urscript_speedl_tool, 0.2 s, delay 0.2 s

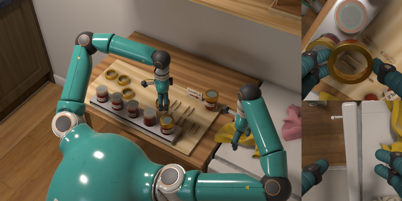R 278 1170 886, 0 100 0, 56 0 83, 63, tips 0 -41 146, 12 40 146, -12 40 147. L 2 1226 1133, 1 100 0, -4 0 100, 50, tips 0 33 145, 12 -34 147, -12 -34 147. Base. Camera 1383, -3 73 68, 100 4 0

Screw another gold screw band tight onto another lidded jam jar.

speedl(in_tool([0.000, 0.000, 0.000, 0.00, 0.00, 0.00]), a=5) # right
rq_move(127) # right
set_thumb([0.000, 0.000, 0.000]) # right
set_index([0.000, 0.000, 0.000]) # right
set_middle([0.000, 0.000, 0.000]) # right
speedl(in_tool([0.077, 0.036, 0.068, 0.00, 0.00, -1.08]), a=5) # left
rq_move(184) # left
set_thumb([0.000, 0.000, 0.000]) # left
set_index([0.000, 0.000, 0.000]) # left
set_middle([0.000, 0.000, 0.000]) # left
set_base([0.000, 0.000, 0.00])
